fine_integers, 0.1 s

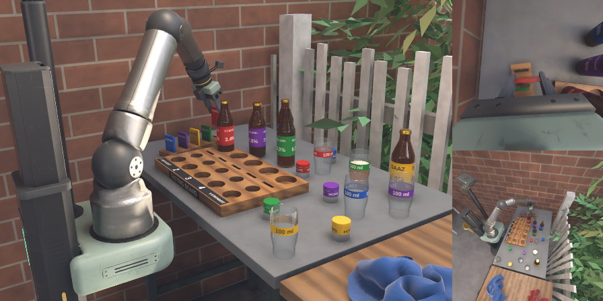R 544 442 131, 42 9 -91, 19 -98 -1, 47. Base. Camera -235 -1000 522, 47 83 -32, 86 -50 -3
54407,44209,13063,-30059,-2889,-6697,4733,0,0,0

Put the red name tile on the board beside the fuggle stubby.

51275,41337,15563,-30231,-2108,-6738,4102,0,0,0
